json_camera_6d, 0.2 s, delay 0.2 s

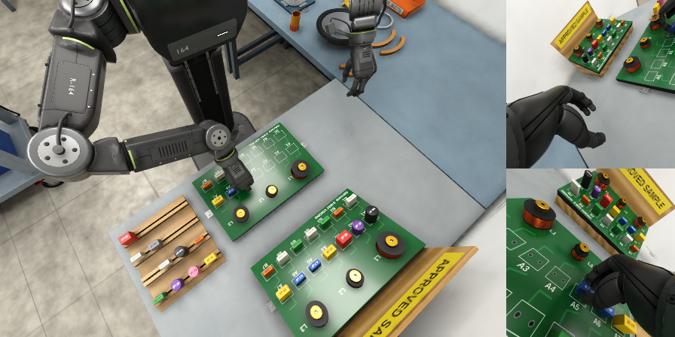R -26 40 706, 3 33 94, 60 75 -28, 8, tips 13 27 104, 21 48 106, 5 48 105, -8 35 47, -19 35 43. L 282 -245 673, 1 35 94, -25 -91 35, 39, tips 12 -14 105, 20 -65 106, 5 -65 105, -8 -33 56, -18 -32 50. Base. Camera 702, -2 -35 -94
{"right": {"position": [-0.026, 0.040, 0.706], "rotation": [0.798, -0.576, 0.179, 0.602, 0.748, -0.279], "gripper": 0.008, "thumb": [0.013, 0.027, 0.104], "index": [0.021, 0.048, 0.106], "middle": [0.005, 0.048, 0.105], "ring": [-0.008, 0.035, 0.047], "little": [-0.019, 0.035, 0.043]}, "left": {"position": [0.282, -0.245, 0.673], "rotation": [-0.969, 0.236, -0.075, -0.247, -0.905, 0.345], "gripper": 0.039, "thumb": [0.012, -0.014, 0.105], "index": [0.020, -0.065, 0.106], "middle": [0.005, -0.065, 0.105], "ring": [-0.008, -0.033, 0.056], "little": [-0.018, -0.032, 0.050]}, "base": [0.000, 0.000, 0.000]}

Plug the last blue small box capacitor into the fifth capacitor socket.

{"right": {"position": [-0.026, 0.042, 0.712], "rotation": [0.798, -0.576, 0.179, 0.602, 0.748, -0.278], "gripper": 0.000, "thumb": [0.014, 0.045, 0.098], "index": [0.018, 0.037, 0.102], "middle": [0.004, 0.040, 0.100], "ring": [-0.009, 0.035, 0.047], "little": [-0.018, 0.034, 0.044]}, "left": {"position": [0.282, -0.244, 0.674], "rotation": [-0.969, 0.236, -0.075, -0.247, -0.906, 0.344], "gripper": 0.039, "thumb": [0.012, -0.014, 0.105], "index": [0.020, -0.065, 0.106], "middle": [0.005, -0.066, 0.105], "ring": [-0.008, -0.033, 0.056], "little": [-0.018, -0.032, 0.050]}, "base": [0.000, 0.000, 0.000]}
